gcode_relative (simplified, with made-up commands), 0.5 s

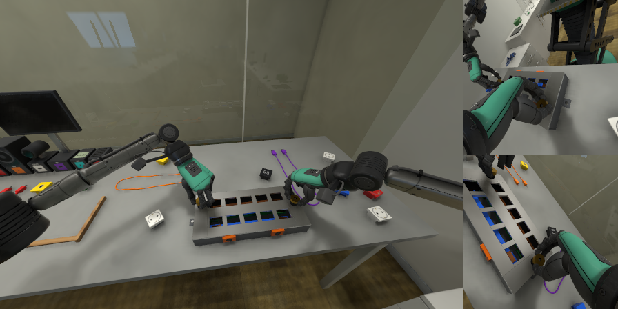R 477 -156 872, 0 0 -100, 77 63 1, 20, tips 15 30 124, 25 63 125, 6 66 126, -11 43 56, -22 42 51. L 444 144 870, 0 0 -100, 54 84 0, 15, tips 29 -35 123, 24 -63 125, 7 -67 125, -10 -43 56, -22 -42 51. Base. Head 5 29. Camera 158 10 1281, 79 8 -61, 9 -100 -1

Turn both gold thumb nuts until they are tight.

T1 G91 G1 X0.0 Y0.0 Z0.0 A0.0 B0.0 C0.0 S4.5
T2 G91 G1 X0.0 Y0.0 Z0.0 A0.2 B0.1 C1.0 S36.5
T2 M100 (thumb) -10.6 16.5 1.2
T2 M100 (index) -0.6 -11.1 1.2
T2 M100 (middle) 0.6 -5.6 -0.1
T2 M100 (ring) 0.5 3.8 5.3
T2 M100 (little) 0.3 2.5 3.9
